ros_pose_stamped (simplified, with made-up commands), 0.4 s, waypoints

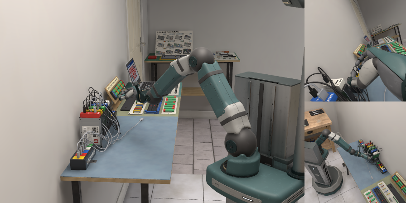R 72 -722 191, 55 -77 -32, -78 -61 13, 12, tips 17 28 106, 17 66 108, 6 43 74. Base. Camera 1084 701 681, -63 -72 -29, -75 66 -2
pose: {position: {x: 0.0718, y: -0.7220, z: 0.1908}, orientation: {x: 0.745, y: -0.324, z: 0.499, w: 0.302}}
gripper: {position: 0.0117}
thumb: {thumb_x: 0.0171, thumb_y: 0.0279, thumb_z: 0.1063}
index: {index_x: 0.0175, index_y: 0.0658, index_z: 0.1078}
middle: {middle_x: 0.0062, middle_y: 0.0433, middle_z: 0.0745}
base: {forward: 0.0000, left: 0.0000, turn_left: 0.000}

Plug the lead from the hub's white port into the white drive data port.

pose: {position: {x: 0.0201, y: -0.7408, z: 0.1757}, orientation: {x: 0.861, y: -0.290, z: 0.317, w: 0.272}}
gripper: {position: 0.0119}
thumb: {thumb_x: 0.0171, thumb_y: 0.0275, thumb_z: 0.1063}
index: {index_x: 0.0168, index_y: 0.0658, index_z: 0.1076}
middle: {middle_x: 0.0062, middle_y: 0.0433, middle_z: 0.0746}
